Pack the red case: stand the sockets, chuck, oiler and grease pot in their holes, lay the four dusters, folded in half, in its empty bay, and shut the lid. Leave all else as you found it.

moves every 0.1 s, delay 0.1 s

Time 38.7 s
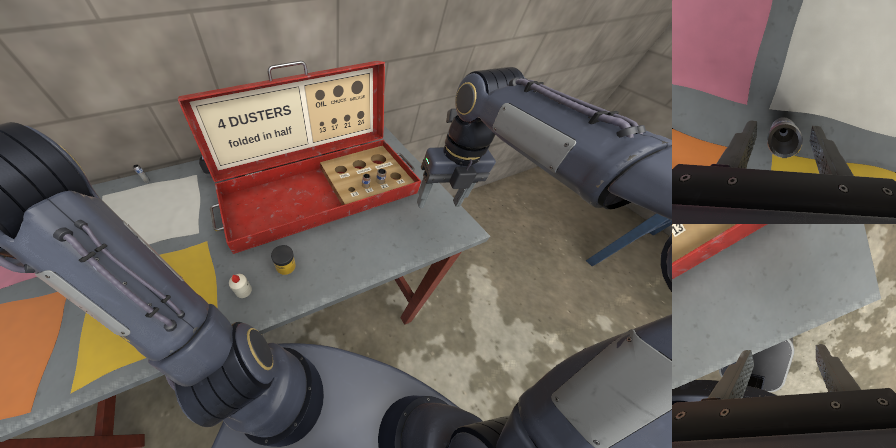C552 R556605347500600500600500506069e577538272 L348639330484595527585500552059e423544297

L500499499500500500460
L500499499500500500460
hold
L501499499500500500460
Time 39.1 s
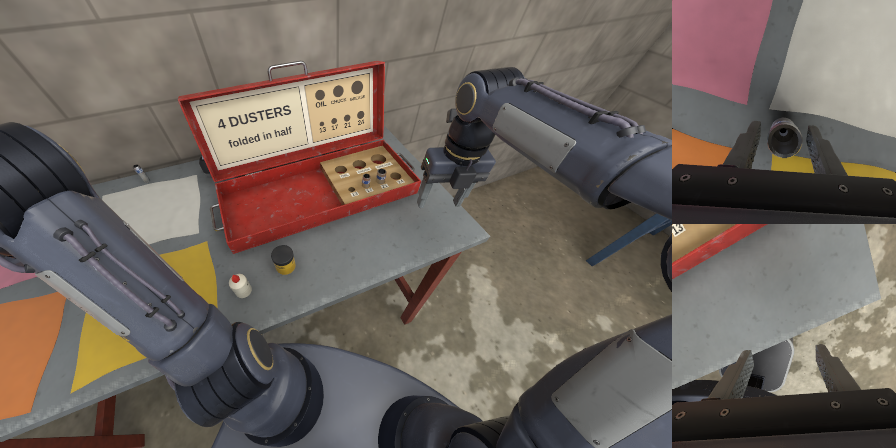C552 R556605347500600500600500506069e577538272 L348639330484595527585500552044e423544297

L501499499500500500464
hold
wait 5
L501488499
L501475499
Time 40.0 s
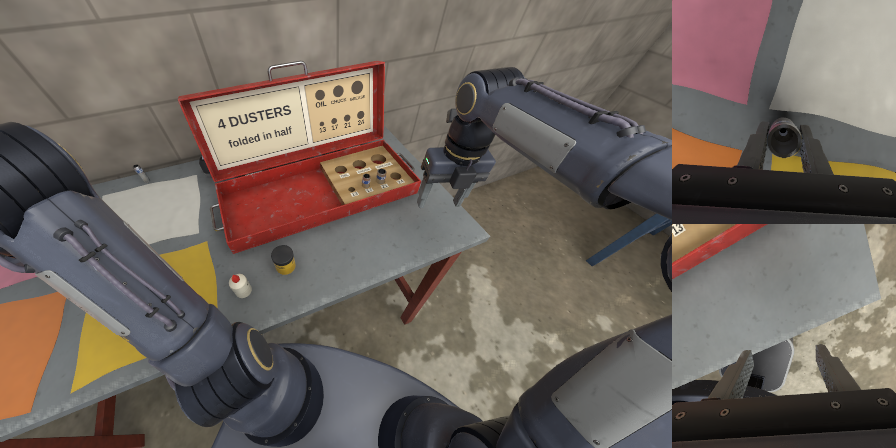C552 R556605347500600500600500506069e577538272 L348639330484595526585500552033e423544297

L502462500
L507456501500501500500
L520460504500503500500
L533470509500506500500
